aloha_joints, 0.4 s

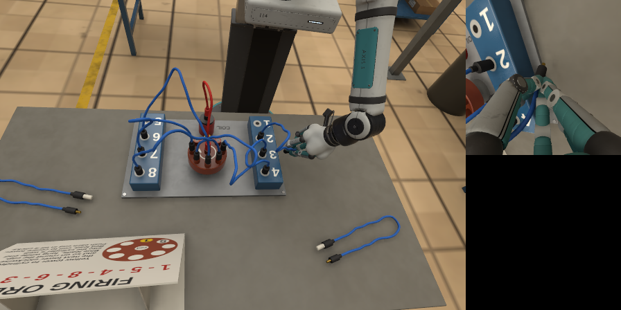R joints -16 55 85 -18 62 7, 576 77 878, -25 -36 -90, 89 28 -36, 3, tips 0 -12 148, 6 -3 150, 5 8 152, -5 4 150, -17 -9 147. Torso joints 755. Base. Camera 1037 -193 1537, -54 9 -84, -2 99 12
[-0.279, 0.963, 1.486, -0.318, 1.074, 0.128, 0.02, 0.000, -0.012, 0.148, 0.006, -0.003, 0.150, 0.005, 0.008, 0.152, -0.005, 0.004, 0.150, -0.017, -0.009, 0.147, 0.755, 0.000, 0.000, 0.000]

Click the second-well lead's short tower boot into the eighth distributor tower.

[-0.282, 0.907, 1.530, -0.318, 1.044, 0.234, 0.00, 0.000, -0.003, 0.143, -0.007, 0.002, 0.144, -0.004, -0.005, 0.144, 0.005, -0.006, 0.143, -0.009, -0.003, 0.142, 0.755, 0.000, 0.000, 0.000]
